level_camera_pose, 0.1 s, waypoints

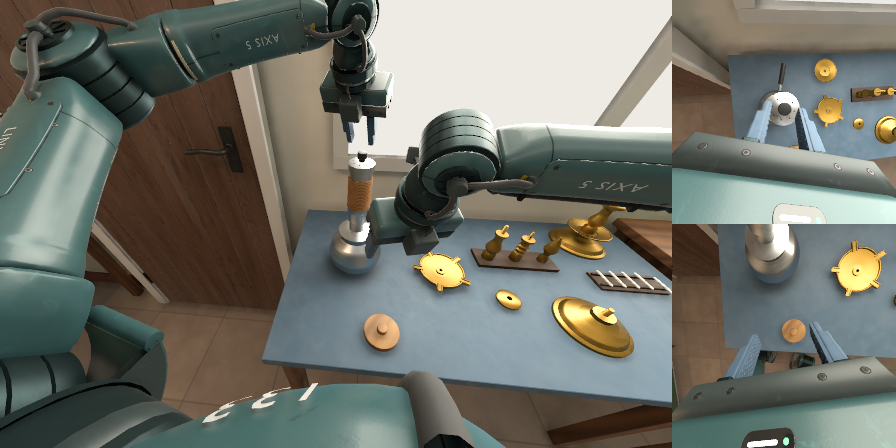R 97 281 267, -6 94 34, 99 1 16, 69. L 51 161 467, 18 88 44, 93 -1 -36, 34. Base. Camera 548, 0 65 76, 100 0 0
R524570317494594534599501516069 L513540367518588544593499464034 B500500500

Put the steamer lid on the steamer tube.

R524570317494594533599501515069 L508539363517588545594500465034 B500501500
